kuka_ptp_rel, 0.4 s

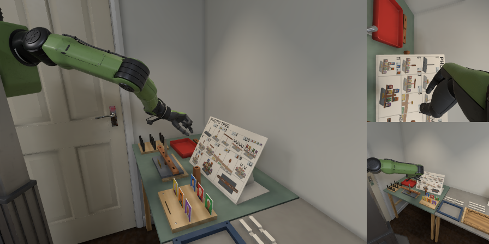R joints -34 72 100 -64 53, 328 -634 238, -25 -67 -70, 92 -39 4, 13, tips 15 27 124, 15 66 125, 7 43 74, -10 40 66. Torso joints 872. Base. Camera -583 -757 558, 95 16 -28, 15 -99 -3

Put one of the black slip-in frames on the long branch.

PTP_REL {A1 0.05, A2 -0.07, A3 0.22, A4 -0.22, A5 -0.04}
SET_base({forward -0.8, left -0.1, turn_left 12.35})
